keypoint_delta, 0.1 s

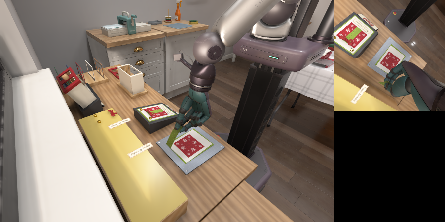R 38 353 389, -57 70 -43, 56 71 43, 0, tips 15 40 124, 23 52 124, 6 52 124, -10 43 56, -22 42 51. Base. Camera 486, 0 60 80, 100 0 0

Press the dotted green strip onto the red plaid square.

R528537524500500501501500501t501509497i499496499m501497498r500499500l500500500 B500500500
